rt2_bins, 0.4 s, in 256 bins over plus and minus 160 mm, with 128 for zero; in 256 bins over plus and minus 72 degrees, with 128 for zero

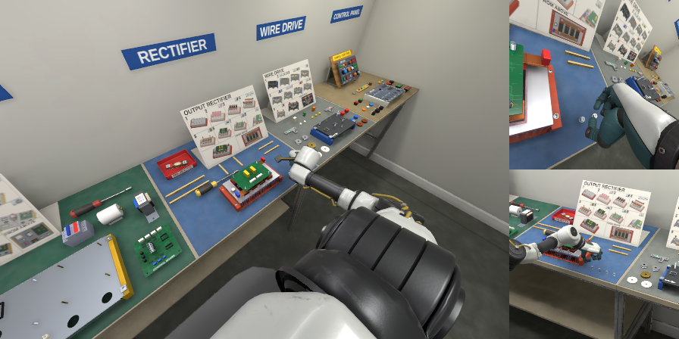R 396 -575 46, 7 -5 -100, 76 -64 8, 7, tips 17 31 107, 18 63 108, 7 44 74, -10 40 66, -22 39 60. Base. Head -40 48. Camera 51 -57 699, 51 -43 -74, -64 -77 0

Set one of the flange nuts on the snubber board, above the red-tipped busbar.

0 128 128 107 128 128 128 236 128 128 128 128 128 128 128 128 128 128 128 128 128 128 128 128 128 128 128 128
